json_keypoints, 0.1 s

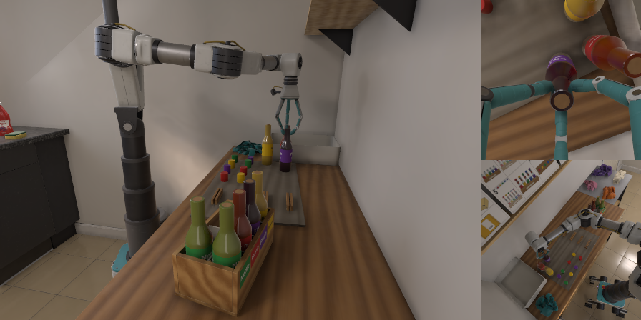R 687 -96 195, 0 1 -100, 97 26 0, 24, tips 0 -17 200, 17 10 200, -16 10 200. Base. Camera 301 -1200 427, 15 94 -30, 99 -15 1
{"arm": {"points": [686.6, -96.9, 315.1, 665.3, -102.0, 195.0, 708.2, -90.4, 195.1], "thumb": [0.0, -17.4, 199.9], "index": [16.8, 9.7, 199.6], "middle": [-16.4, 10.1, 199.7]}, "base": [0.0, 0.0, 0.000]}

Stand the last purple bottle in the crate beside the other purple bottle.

{"arm": {"points": [686.8, -96.7, 315.0, 674.4, -99.4, 195.0, 699.6, -92.6, 195.0], "thumb": [0.0, 3.0, 191.7], "index": [-11.8, -6.6, 187.6], "middle": [6.8, -4.1, 188.6]}, "base": [0.0, -0.1, 0.000]}
